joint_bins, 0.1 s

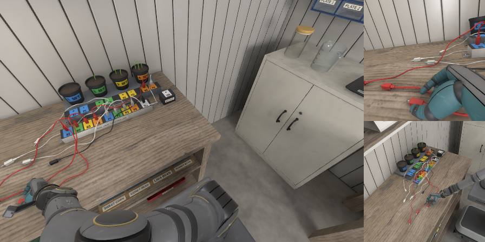R joints -98 41 -48 109 7 -17 95, 396 474 21, 13 81 -57, 99 -15 0, 13, tips 13 21 104, 13 57 105, 5 36 62. Torso joints 481. Base. Head -30 49. Camera 7 120 571, 57 -34 -75, -51 -86 0

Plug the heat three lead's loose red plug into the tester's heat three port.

128 129 128 128 129 128 128 42 128 128 128 128 128 128 128 128 128 128 128 128 128 128 128
